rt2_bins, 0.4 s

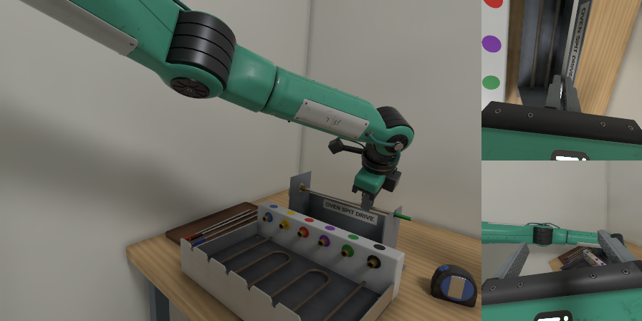R 469 -73 593, 26 96 -7, 96 -26 -4, 110. L 846 235 149, 36 31 -88, 89 17 42, 5. Camera 235 -139 407, 54 80 -24, 83 -56 2

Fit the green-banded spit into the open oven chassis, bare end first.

0 128 127 128 128 128 128 0 127 133 129 130 129 127 252
